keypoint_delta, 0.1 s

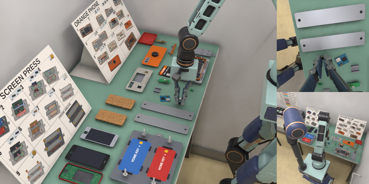R 182 899 1022, 0 100 0, -98 0 20, 8. Base. Camera 933, 1 64 76, 100 -2 0

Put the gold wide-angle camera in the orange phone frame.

R507476524495500500505500500 B500500500
